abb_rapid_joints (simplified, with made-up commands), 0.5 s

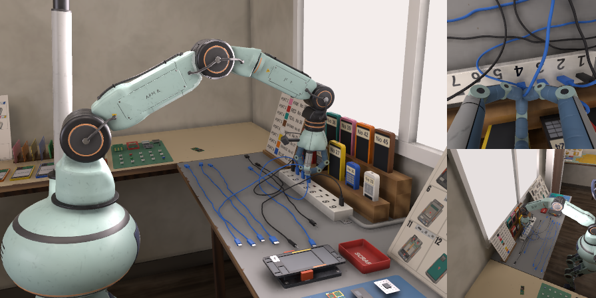R joints 3 51 60 6 65 -53, 620 -15 59, -5 9 -99, 68 73 3, 0, tips 0 -6 132, 6 7 132, -8 5 131. Torso joints 278. Base. Camera -63 -1049 515, 34 89 -29, 93 -37 -4
MoveAbsJ [3.3,50.6,59.9,6.0,65.4,-53.1], v10, fine, tool0;
g_MoveTo 0.2;
Set_thumb [0.0,-5.8,132.0];
Set_index [6.0,7.2,132.3];
Set_middle [-7.7,5.0,130.6];
Set_torso [277.5];
Set_base [0.0,0.0,0.0];

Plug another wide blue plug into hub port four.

MoveAbsJ [3.2,50.2,60.2,5.8,65.5,-52.9], v10, fine, tool0;
g_MoveTo 0.0;
Set_thumb [0.0,-7.0,131.1];
Set_index [4.9,2.8,130.0];
Set_middle [-8.1,5.1,129.9];
Set_base [-0.1,-0.1,0.0];
